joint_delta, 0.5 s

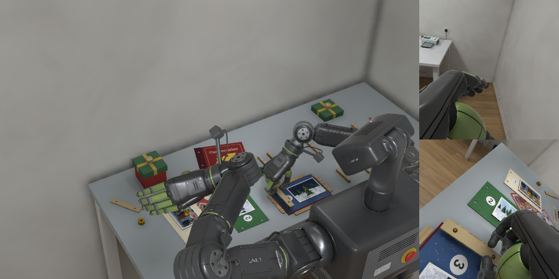R joints 62 32 -69 85 94 -69 -49, 475 -61 829, -2 0 -100, -5 100 0, 6, tips 18 31 107, 18 60 108, 6 45 63, -10 43 56, -22 42 50. L joints 20 122 18 143 -105 108 -22, 323 420 1215, 73 27 -62, 22 -96 -17, 96, tips 15 12 123, 21 -106 124, 4 -106 125, -13 -107 122, -28 -104 102. Torso joints 379. Base. Camera -649 838 2250, 66 -38 -64, -50 -87 0

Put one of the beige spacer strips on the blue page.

R494498499498497506499494t499503498i501494497m500500500r500500500l500500500 B500500500
